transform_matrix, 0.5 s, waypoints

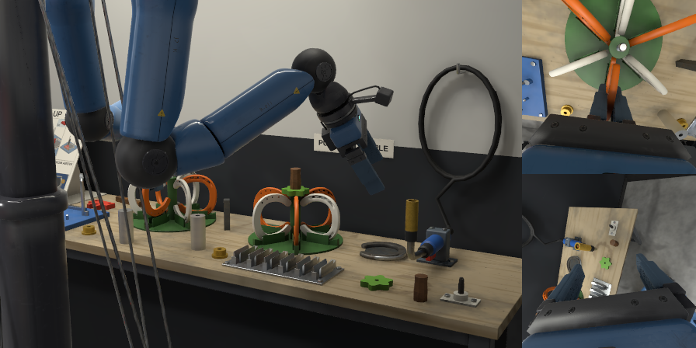R 419 -301 271, 55 -14 -83, -68 -66 -34, 94. L 414 457 112, 7 3 -100, 34 -94 0, 13. Base. Camera -567 -1189 544, 62 76 -21, 77 -63 -1
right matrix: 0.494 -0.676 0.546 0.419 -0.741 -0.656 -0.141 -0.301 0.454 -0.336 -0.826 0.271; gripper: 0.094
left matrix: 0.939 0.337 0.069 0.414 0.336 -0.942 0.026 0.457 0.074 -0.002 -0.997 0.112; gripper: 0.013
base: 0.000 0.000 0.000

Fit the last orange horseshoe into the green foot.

right matrix: 0.494 -0.676 0.547 0.419 -0.742 -0.656 -0.141 -0.301 0.454 -0.336 -0.825 0.271
left matrix: 0.939 0.337 0.069 0.416 0.336 -0.942 0.027 0.458 0.074 -0.002 -0.997 0.091; gripper: 0.000
